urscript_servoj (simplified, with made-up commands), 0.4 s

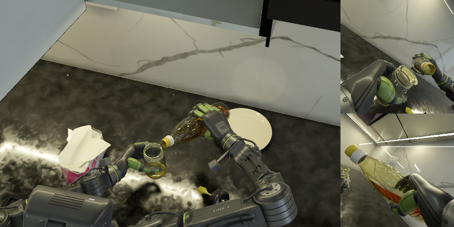R joints 47 121 -80 109 62 39 40, 383 -528 160, 76 21 -61, 62 1 78, 42, tips 16 20 123, 21 76 125, 4 78 124, -12 76 121, -28 89 109. L joints 69 -10 -88 85 14 -23 136, 348 -370 118, -38 -90 -23, -92 40 -2, 57, tips 15 -5 124, 21 -76 125, 4 -78 125, -12 -79 122, -27 -77 109. Torso joints 350. Camera -603 17 1567, 58 -27 -77, -45 -89 -3
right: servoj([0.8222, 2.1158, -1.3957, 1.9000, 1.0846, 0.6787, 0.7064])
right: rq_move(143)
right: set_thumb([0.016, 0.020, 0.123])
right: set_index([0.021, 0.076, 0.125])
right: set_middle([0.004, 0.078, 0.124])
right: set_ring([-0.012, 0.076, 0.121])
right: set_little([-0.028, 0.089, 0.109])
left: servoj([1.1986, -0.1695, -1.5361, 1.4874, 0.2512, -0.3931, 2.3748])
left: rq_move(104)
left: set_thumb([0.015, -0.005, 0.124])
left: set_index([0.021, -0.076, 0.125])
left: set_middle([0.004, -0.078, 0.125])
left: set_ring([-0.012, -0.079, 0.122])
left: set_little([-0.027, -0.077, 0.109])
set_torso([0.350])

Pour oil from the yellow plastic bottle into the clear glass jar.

right: servoj([0.8711, 2.0846, -1.3455, 1.9328, 1.1062, 0.5712, 0.5522])
right: rq_move(183)
right: set_thumb([0.016, 0.036, 0.120])
right: set_index([0.021, 0.068, 0.124])
right: set_ring([-0.012, 0.075, 0.121])
right: set_little([-0.028, 0.088, 0.109])
left: servoj([1.1996, -0.1687, -1.5361, 1.4891, 0.2520, -0.3943, 2.3751])
left: rq_move(144)
left: set_thumb([0.014, -0.030, 0.123])
left: set_index([0.021, -0.061, 0.123])
left: set_middle([0.004, -0.069, 0.123])
left: set_ring([-0.012, -0.076, 0.121])
left: set_little([-0.027, -0.075, 0.109])
